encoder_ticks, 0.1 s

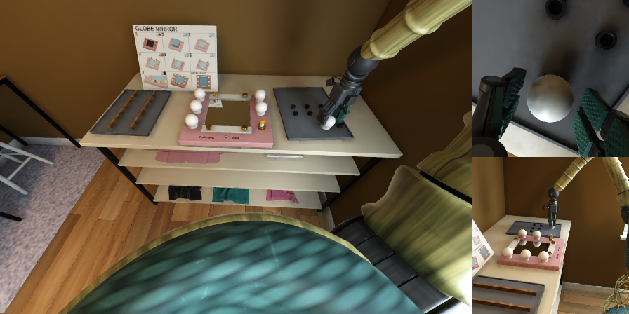R joints 164 28 -30 116 -24 -37 -13, 527 -591 58, 0 1 -100, -8 -100 -1, 66. Torso joints 460. Base. Head -19 52. Camera 122 -26 521, 58 -20 -79, -33 -95 0
3912,2368,1712,3371,1772,1622,1901,66,460,0,0,2048,1831,2643

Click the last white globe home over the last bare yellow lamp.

3901,2372,1712,3375,1770,1638,1902,66,460,0,0,2048,1832,2643
